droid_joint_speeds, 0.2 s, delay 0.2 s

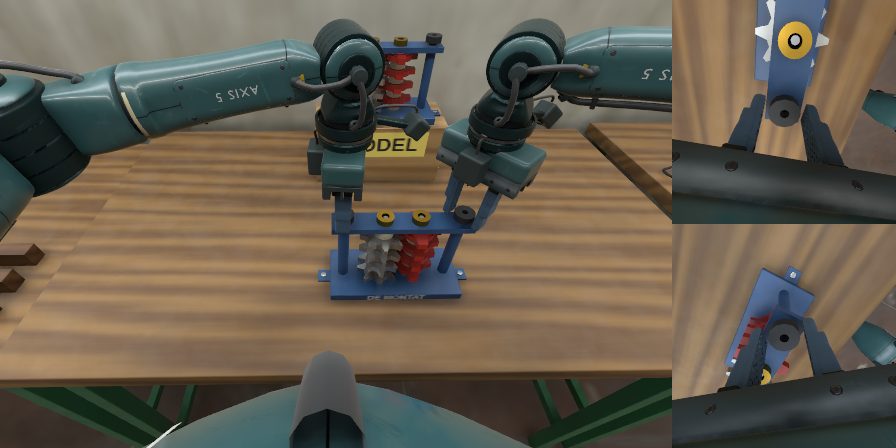R joints 110 45 -109 106 -77 82 108, 445 -195 156, 0 0 -100, -77 -64 0, 38. L joints 91 11 -85 87 -89 95 -19, 446 -19 156, 0 0 -100, -100 10 0, 38. Torso joints 371. Base. Camera 110 -2 480, 70 -1 -72, -2 -100 0

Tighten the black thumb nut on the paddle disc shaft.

[-0.13, 0.02, 0.16, -0.01, -0.07, 0.10, -2.07, 0.65, 0.01, 0.00, -0.01, 0.00, 0.01, -0.01, 2.09, 0.65, -0.001, 0.000, 0.000, 0.00]
